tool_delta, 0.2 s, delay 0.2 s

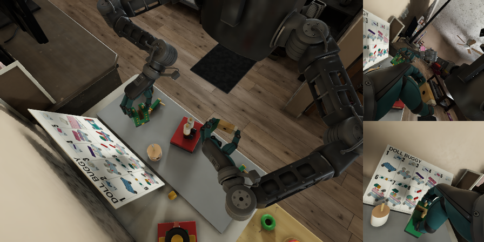R -146 658 399, -9 95 -30, -82 -24 -52, 53, tips 15 14 124, 24 83 125, 6 82 125, -10 43 56. L 138 571 285, 41 21 89, 91 1 -42, 65, tips 14 -5 124, 24 -84 125, 6 -86 126, -10 -43 56. Base. Camera 817, 1 88 48, 100 -2 0

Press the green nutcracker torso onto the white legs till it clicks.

R566450456502505480485t504540488i498478496m499479495r500500500 L500500500500500500485t502471497i499515499m499513498r500500500
